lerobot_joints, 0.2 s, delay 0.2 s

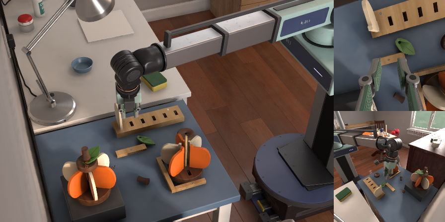R joints -14 96 185 189 -13 -102 -64, 841 148 150, -6 -25 -97, -97 23 0, 26. Torso joints 615. Base. Camera 1128 1289 1217, -25 -70 -67, -94 34 -1
{"j1.pos": -14.3, "j2.pos": 95.9, "j3.pos": 185.0, "j4.pos": 188.9, "j5.pos": -13.4, "j6.pos": -102.3, "j7.pos": -64.3, "grip.pos": 27, "t1.pos": 614.9, "forward.pos": 0.0, "left.pos": 0.0, "turn_left.pos": 0.0}

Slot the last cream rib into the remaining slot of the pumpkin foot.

{"j1.pos": -11.4, "j2.pos": 94.5, "j3.pos": 180.4, "j4.pos": 184.2, "j5.pos": -25.7, "j6.pos": -99.1, "j7.pos": -80.9, "grip.pos": 27, "t1.pos": 614.9, "forward.pos": -0.1, "left.pos": 0.0, "turn_left.pos": 0.0}
